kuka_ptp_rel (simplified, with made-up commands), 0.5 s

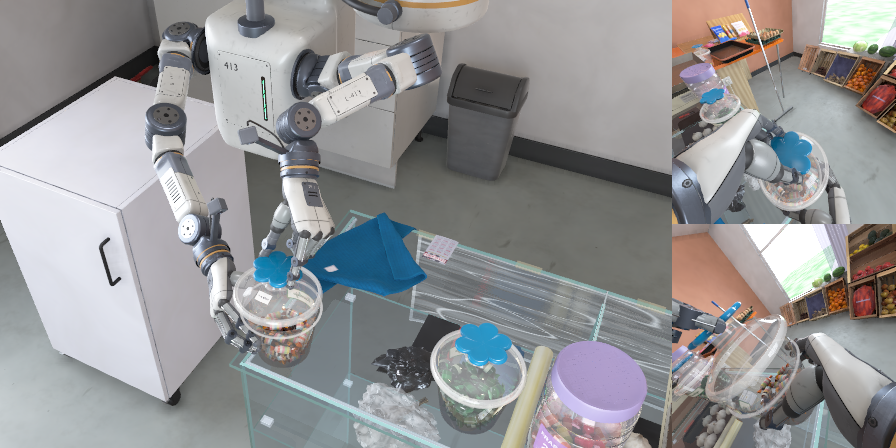R joints 78 -22 -108 31 -127 -4 -60, 547 322 76, -8 95 -31, 100 9 2, 96, tips 16 -15 121, 21 107 124, 4 102 126, -12 100 122, -28 99 105. L joints -30 125 33 98 78 -61 113, 543 346 201, 44 -23 -87, -45 -89 2, 41, tips 16 -8 127, 16 -83 129, 6 -45 63, -10 -43 56, -22 -42 51. Torso joints 601. Camera 1173 755 910, -69 -34 -64, -45 89 1

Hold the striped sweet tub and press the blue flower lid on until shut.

R: PTP_REL {A1 0.03, A2 -0.07, A3 -0.17, A4 -0.11, A5 0.05, A6 -0.06, A7 0.13}
R: GRIP(90.4)
R: SET_thumb({thumb_x -0.8, thumb_y 1.2, thumb_z 0.9})
R: SET_index({index_x 0.1, index_y 0.5, index_z -0.5})
L: PTP_REL {A1 -0.86, A2 1.03, A3 -0.51, A4 0.74, A5 -0.29, A6 -0.79, A7 0.60}
L: GRIP(25.7)
